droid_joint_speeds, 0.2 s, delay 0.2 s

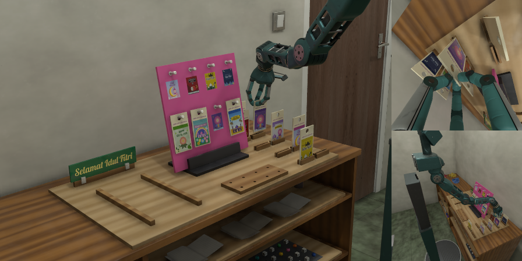R joints 21 37 54 -25 -51 -121, 634 -228 169, 27 6 -96, -41 91 -6, 2, tips 0 -8 154, 9 5 148, -8 5 153. Torso joints 838. Base. Camera -567 1298 676, 68 -67 -30, -71 -70 -4

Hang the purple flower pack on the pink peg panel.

[-0.25, -0.63, 1.07, -0.07, -0.44, 0.08, 1.00, 0.000, 0.000, 0.000, 0.000, 0.000, 0.000, 0.000, 0.000, 0.000, 0.000, 0.000, 0.000, 0.00]
